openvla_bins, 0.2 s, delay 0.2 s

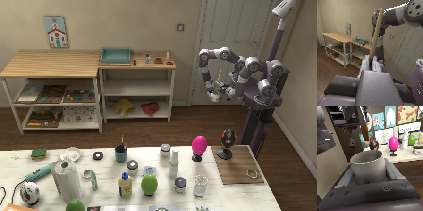R 474 -62 2156, 12 62 -78, -99 3 -13, 73. L 471 -181 2085, -53 -53 67, 85 -28 45, 10. Base. Camera 1407, 5 -80 -59

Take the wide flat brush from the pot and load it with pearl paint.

128 128 128 128 128 128 172 128 128 128 128 128 128 0 104 160 120
